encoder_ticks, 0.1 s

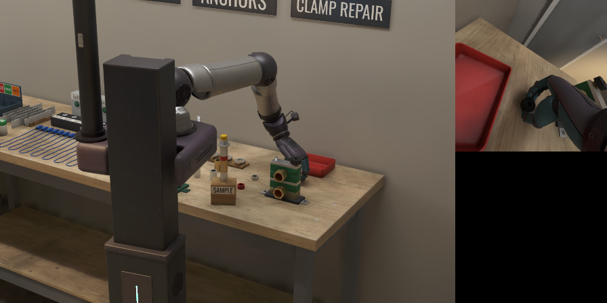R joints 23 93 37 46 101 -78 -41, 620 -199 20, 0 0 -100, -44 -90 0, 32, tips 15 21 124, 23 68 126, 6 68 125, -10 43 56, -22 42 51. Torso joints 843. Base. Camera -1503 -717 969, 88 31 -37, 34 -94 0
2314,3103,2471,2574,3195,1158,1580,32,15,21,124,23,68,126,6,68,125,-10,43,56,-22,42,51,843,0,0,2048

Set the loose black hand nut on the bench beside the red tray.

2314,3103,2471,2574,3195,1159,1580,47,15,13,124,23,79,126,6,78,125,-10,43,59,-22,40,55,843,0,0,2048
